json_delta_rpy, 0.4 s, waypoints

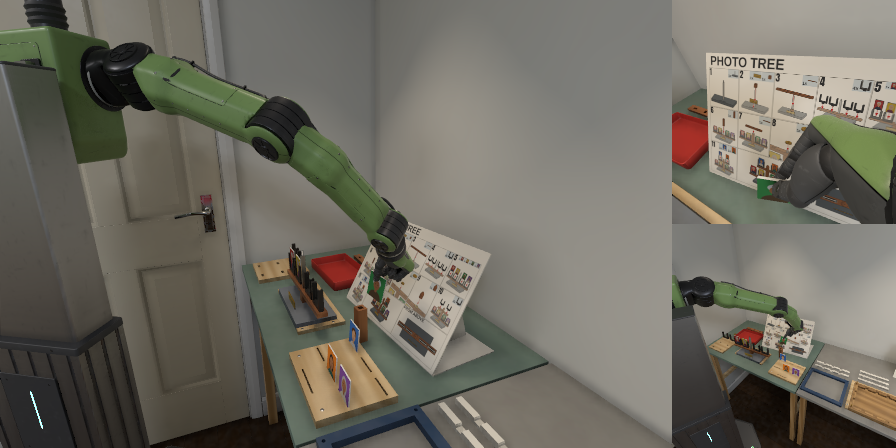R 220 -644 174, 34 48 -81, 64 -74 -17, 0, tips 14 36 124, 18 48 125, 7 44 66, -10 38 59. Base. Camera -619 -702 558, 94 19 -28, 19 -98 -3

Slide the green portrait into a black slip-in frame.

{"arm": {"position": {"x": 72.1, "y": 56.7, "z": -9.7}, "rotation": {"roll": -4.3, "pitch": 5.5, "yaw": -7.8}, "thumb": {"thumb_x": 1.8, "thumb_y": 12.6, "thumb_z": -4.0}, "index": {"index_x": 1.0, "index_y": -6.3, "index_z": -2.8}, "middle": {"middle_x": 0.0, "middle_y": 0.0, "middle_z": -0.1}, "ring": {"ring_x": -0.1, "ring_y": 0.6, "ring_z": -0.5}}, "base": {"forward": -0.1, "left": 0.0, "turn_left": 0.0}}
